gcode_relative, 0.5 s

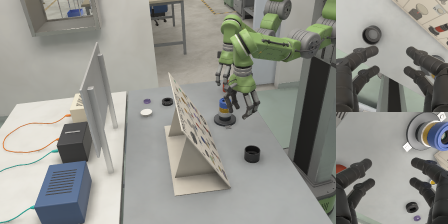R 452 18 989, 10 6 -99, 76 64 11, 60, tips 19 -38 146, 18 38 146, -18 38 147, -18 -38 147. L 539 337 1033, -1 -1 -100, 43 -90 0, 42, tips 18 29 147, 18 -29 147, -18 -29 146, -18 29 147. Base. Camera 983 1182 1625, -17 -83 -53, -96 25 -8

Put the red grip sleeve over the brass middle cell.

T1 G91 G1 X-57.6 Y-106.4 Z-29.7 A-1.7 B2.9 C5.7 S60.6
T2 G91 G1 X0.3 Y0.2 Z-0.3 A0.0 B0.0 C0.0 S41.9
